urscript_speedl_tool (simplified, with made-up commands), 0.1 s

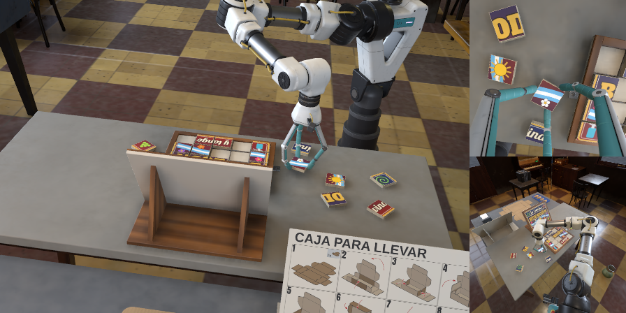R 249 908 1389, 0 100 0, -89 0 47, 56, tips 0 -32 198, 31 17 199, -32 17 199. Base. Camera 936, 3 54 84, 100 -6 0

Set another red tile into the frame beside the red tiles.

speedl(in_tool([0.018, 0.060, -0.076, -0.06, -0.02, 1.02]), a=5)
rq_move(195)
set_thumb([0.000, 0.000, 0.000])
set_index([0.000, 0.000, 0.000])
set_middle([0.000, 0.000, 0.000])
set_base([0.000, 0.000, 0.00])
